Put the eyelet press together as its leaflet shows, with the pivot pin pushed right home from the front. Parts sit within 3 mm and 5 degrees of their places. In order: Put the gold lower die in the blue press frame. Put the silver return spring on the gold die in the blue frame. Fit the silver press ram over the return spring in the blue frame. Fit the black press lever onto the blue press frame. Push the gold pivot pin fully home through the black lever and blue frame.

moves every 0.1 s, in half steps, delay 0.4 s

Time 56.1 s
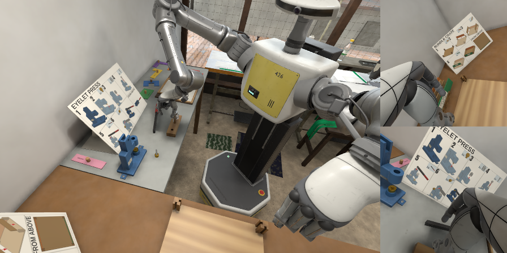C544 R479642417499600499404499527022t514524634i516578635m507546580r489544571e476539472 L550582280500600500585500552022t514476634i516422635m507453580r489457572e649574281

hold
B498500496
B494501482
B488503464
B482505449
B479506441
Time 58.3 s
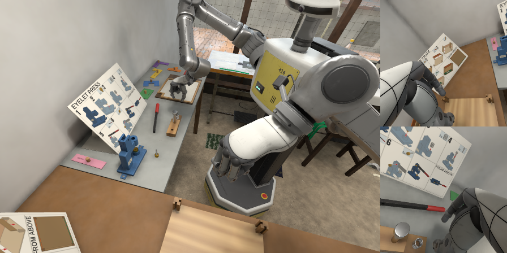C544 R491641453500600500412500548022t514524634i516578635m507546580r489544571e501539507 L527582303500600500595500531022t514476634i516422635m507453580r489457572e623574279

R503552501
R503552501
R501552502
R501552502
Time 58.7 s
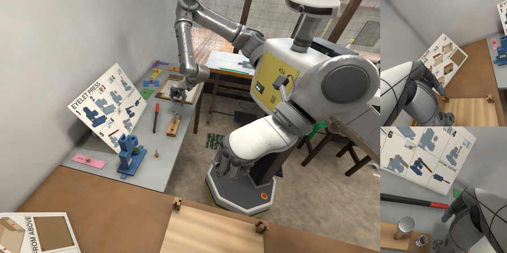C544 R491650453500600500412500548022t514524634i516578635m507546580r489544571e498545504 L527582303500600500595500531022t514476634i516422635m507453580r489457572e623574279

R501550502e489538481
R501542502e491532482
R503532501e493528488
R503518501e495514493
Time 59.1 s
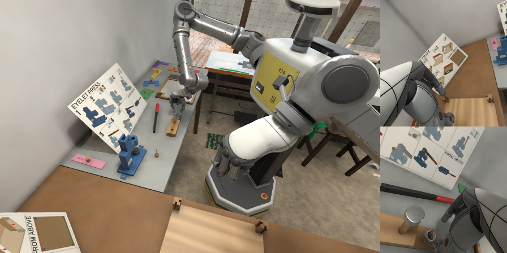C544 R491661452500600500412500548022t514524634i516578635m507546580r489544571e495553500 L527582303500600500595500531022t514476634i516422635m507453580r489457572e623574279

hold
hold
hold
Rt501503500i500497500
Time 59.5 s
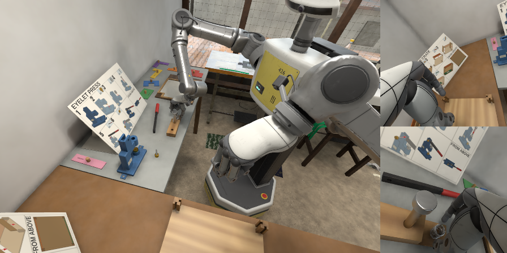C544 R491671452500600500412500548022t514524634i516578635m507546580r489544571e493560497 L527582303500600500595500531022t514476634i516422635m507453580r489457572e623574279

Rt501505500i500495500
hold
Rt501504500i500495500
Rt501504500i500495500
Ri500495500
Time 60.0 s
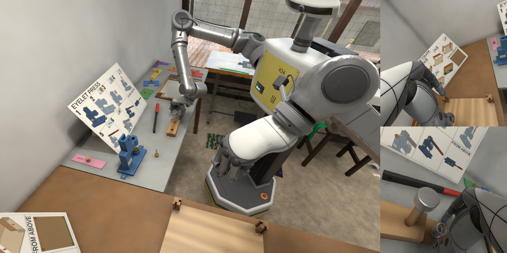C544 R491671452500600500412500548019t515527634i516576635m507546580r489544571e493561497 L527582303500600500595500531022t514476634i516422635m507453580r489457572e623574279

Rt501504500i500495500
Ri500495500
Rt500501500i500498500
Rt500505499i501494498m500500499r500500499
